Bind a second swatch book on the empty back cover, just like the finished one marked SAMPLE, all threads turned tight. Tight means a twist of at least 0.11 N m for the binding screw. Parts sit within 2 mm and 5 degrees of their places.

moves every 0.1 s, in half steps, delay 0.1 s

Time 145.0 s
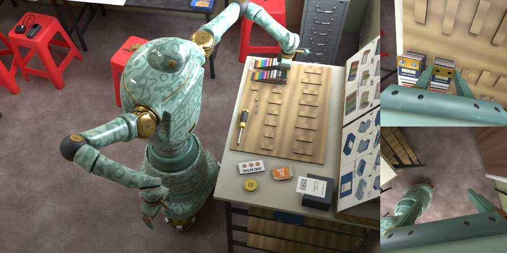C554 R433871416500600501448501414110e371794445 L577908612500600500475500403051e525837660

L498504501
L500504500
L500504500
hold
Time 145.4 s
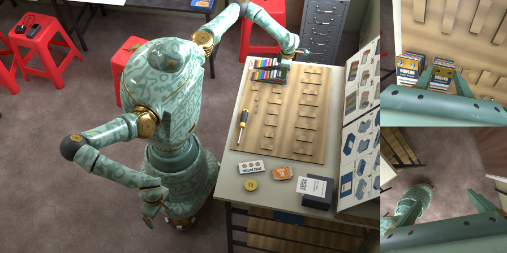C554 R433871416500600501448501414110e371794445 L577909612500600499475499403051e525837660

L498502501
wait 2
L500498500
hold
L500500500
L500502500500500500511
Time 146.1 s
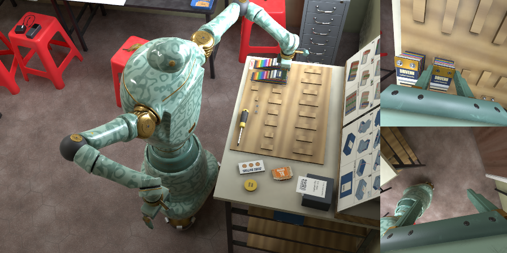C554 R433871416500600501448501414110e371794445 L577909612500600499475499403051e525837660

hold
hold
hold
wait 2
L496484497
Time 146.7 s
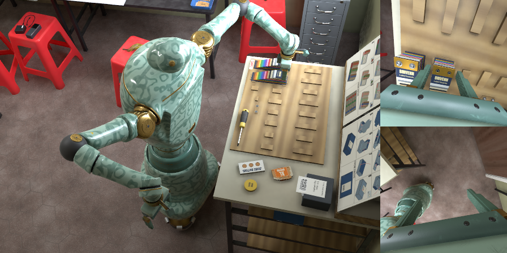C554 R433871416500600501448501414110e371794445 L577909612500600499475499403062e525838660

L490472490
L466478466
L441492441502500499500
L429504427
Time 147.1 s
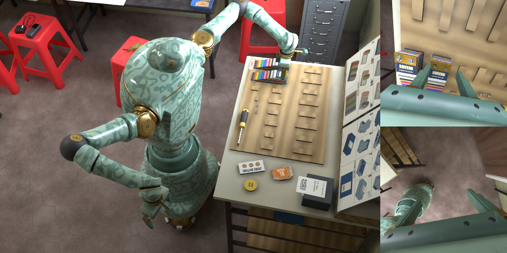C554 R433871416500600501448500414110e371794445 L572905607500600500475500403062e525837660

L425510424500500500464
L425512424
L425512424
L425512424
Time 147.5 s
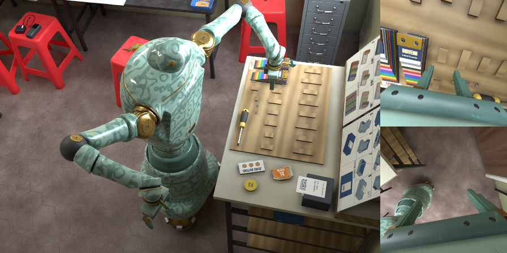C554 R433871416500600501448500414110e371794445 L556907590501600500475500403026e530840656

L425514424
L440524439e540520452
L456532456
L476530476
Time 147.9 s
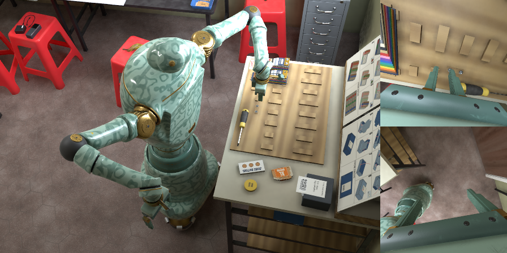C554 R433871416500600501448500414110e371794445 L542912576501600500475501403026e539845646

L489524492
L496514497
L500508500
hold
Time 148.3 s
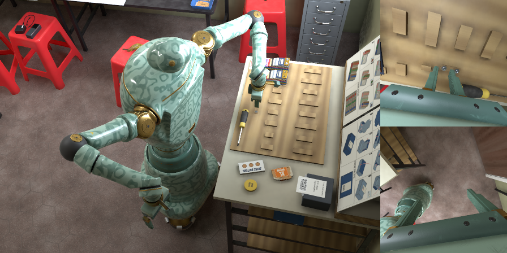C554 R433871416500600501448500414110e371794445 L540917573500600500475500403026e539847644

L500500500
hold
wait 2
L500504500500500500491
L500508500
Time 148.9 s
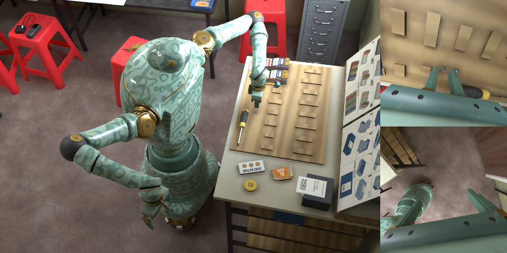C554 R433871416500600501448501414110e371794445 L540917573500600500475500403016e539847644

L500510500
L498508501
L498506501
L498504501
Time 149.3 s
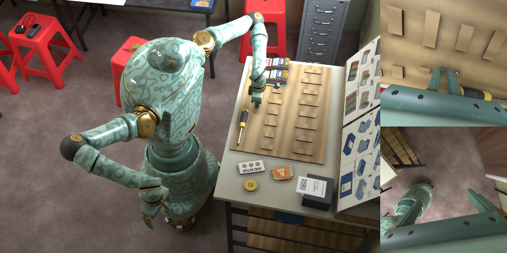C554 R433871416500600501448501414110e371794445 L540919573500600500475500403017e539847644

L500502500
hold
hold
L500500500499500498483
hold
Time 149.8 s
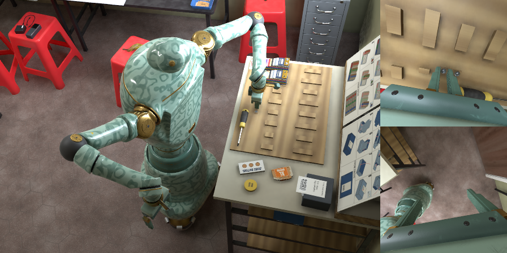C554 R433871416500600501448501414110e371794445 L540920573500600500475500403017e539848644

hold
hold
hold
hold
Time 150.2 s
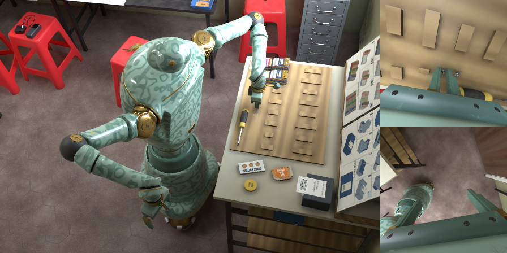C554 R433871416500600501448501414110e371794445 L540920573501600500475500403008e539848644

hold
hold
L502484504
L507470510500494500500
L523468522500468500500
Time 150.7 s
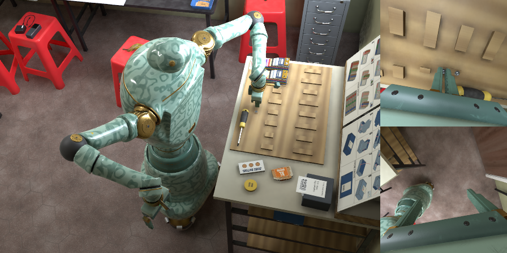C554 R433871416500600501448501414110e371794445 L541917574501600500477500403008e539846645

L536472533500440500500
L539478536501424502500
L537486535500418500500
L532490530500418500500
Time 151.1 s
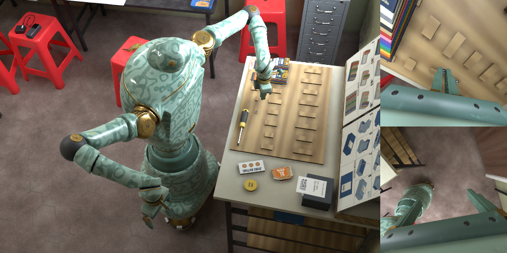C554 R433871416500600501448501414110e371794445 L549912581501600500530499405008e534842651

L529490530500418500500
L528490528500418500500
L528490526500418500500
L528490526502418499500
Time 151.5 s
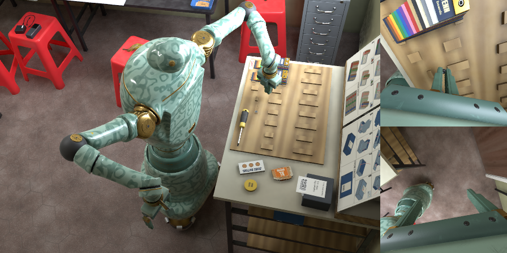C554 R433871416500600501448501414110e371794445 L554910587500600499575499434008e531841654

L528490526502416499500
L525492525500418500500
L525492525500416500500
L527492524500416500500
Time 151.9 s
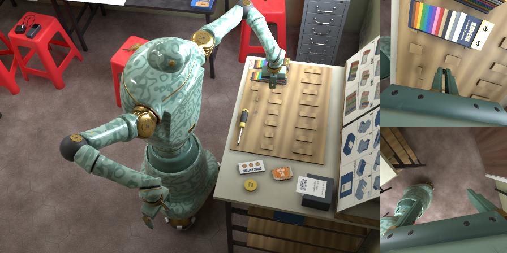C554 R433871416500600501448501414110e371794445 L561908593501600500600499499008e529839657

L528490526500418500500
L528490528500418500500
L528490528500418500500
L529490530500418500500
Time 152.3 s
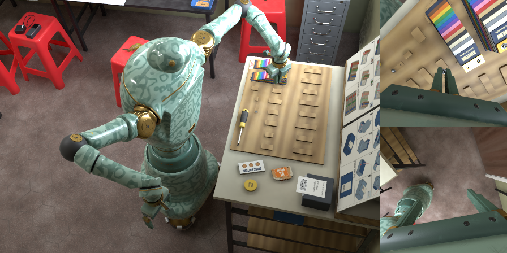C554 R433871416500600501448501414110e371794445 L567906599500600500581500558008e527838658

L532490530500418500500
L536488533500422500500
L537488535502430499500
L528496528502454499500
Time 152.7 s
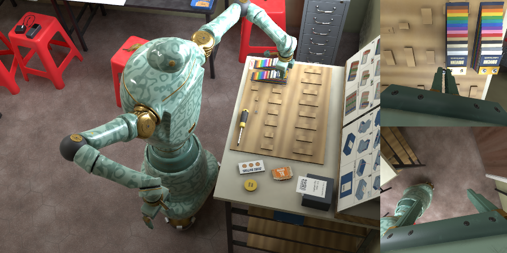C554 R433871416500600501448501414110e371794445 L575904606500600500535500593008e526838659

L518504517499476498500
L509506509
L502506504500498500500
hold
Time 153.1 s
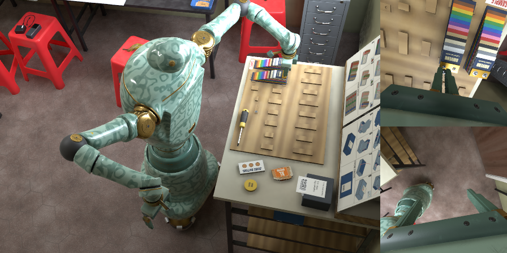C554 R433871416500600501448501414110e371794445 L577905609500600499525501597008e526838659

hold
hold
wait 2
L494502501
L490504503
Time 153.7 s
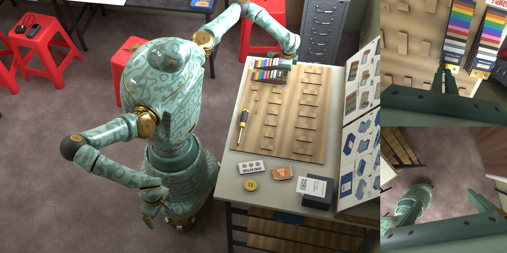C554 R433871416500600501448501414110e371794445 L577905609500600500525500597008e526838659

L492506502
hold
L500504500
hold
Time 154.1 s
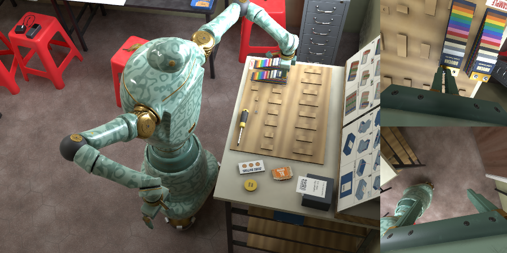C554 R433871416500600501448501414110e371794445 L576906609500600499525500597008e525838660

L498502501
L498502501
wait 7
L500496500
L500492500
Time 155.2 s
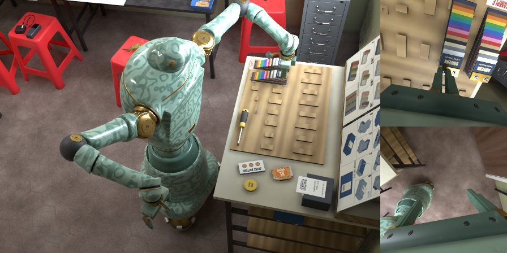C554 R433871416500600501448501414110e371794445 L576907609500600500525500597008e525838660

L504490500
L508492498
hold
L502498499
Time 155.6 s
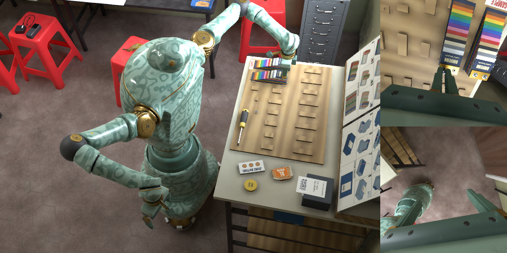C554 R433871416500600501448501414110e371794445 L577905609500600499525500597008e526838659

hold
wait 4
L495502503500498500500
L492504502
L494506501
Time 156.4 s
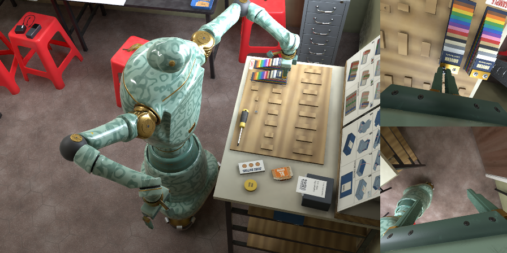C554 R433871416500600501448501414110e371794445 L577905609500600500525500597008e526838659

hold
L498504501
hold
L500502500
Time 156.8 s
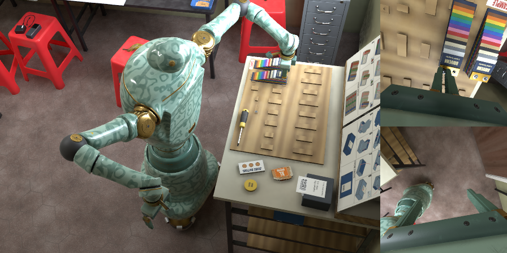C554 R433871416500600501448501414110e371794445 L576906609500600500524500597008e525838660

hold
hold
hold
L500502500
L500504500500508500500
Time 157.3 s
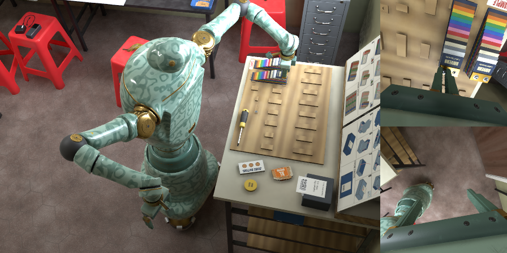C554 R433871416500600501448501414110e371794445 L576907609500600500524500597008e526838659

L499502503500550500500
L499500503499594498500
L499500503502614499500
L501500502502618499500
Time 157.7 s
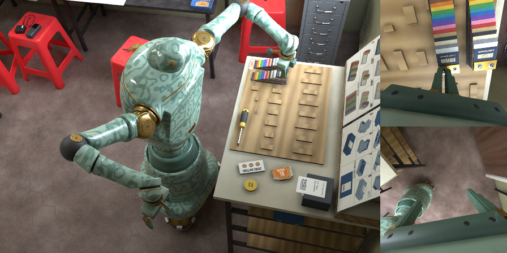C554 R433871416500600501448501414110e371794445 L576907609501600500574500568008e525838660

L500500500500620500500
L500500500500618500500
L500500500500616500500
L500500500500618500500
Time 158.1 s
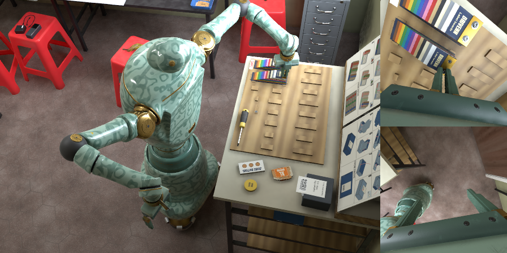C554 R433871416500600501448501414110e371794445 L576907609500600500599500485008e526838659

L500500500500620500500
L500500500500618500500
L502500499500618500500
L502500499499618498500
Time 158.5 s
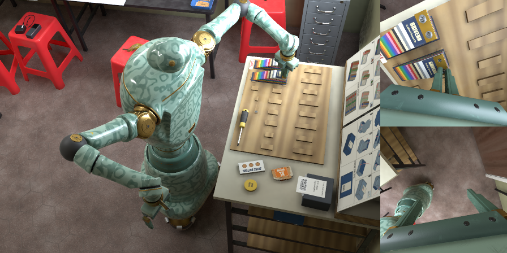C554 R433871416500600501448501414110e371794445 L576907609500600500551500414008e526838659

L502500499499620498500
L500500500500618500500
L500500500500618500500
L500500500498616501500
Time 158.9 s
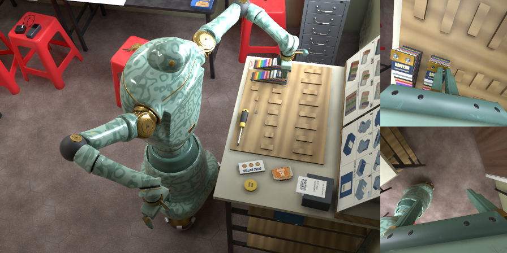C554 R433871416500600501448501414110e371794445 L576907609501600500475500403008e526838659

L500498500500618500500
L500498500500610500500
L500498500500570500500
L500498500500524500500
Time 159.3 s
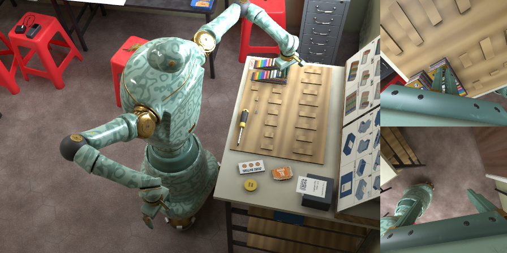C554 R433871416500600501448501414110e371794445 L576907609501600500411500455008e526838659

hold
hold
L500498500500500500510
L500498500500500500508
hold
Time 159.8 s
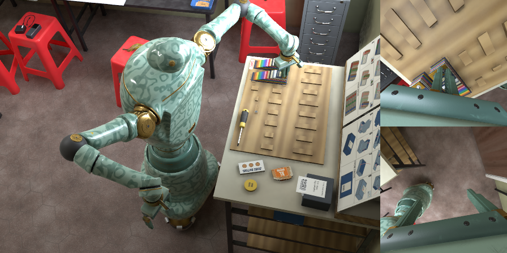C554 R433871416500600501448501414110e371794445 L576907609501600500410501456016e526838659

hold
L498500501500492500500
L498500501500452500500
L498498501500408500500
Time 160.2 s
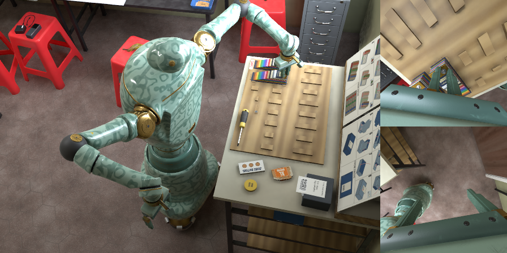C554 R433871416500600501448501414110e371794445 L576907609501600500413500450016e526838659

L498498501500386500500
L500498500500382500500
L500498500500384500500
L500500500500384500500
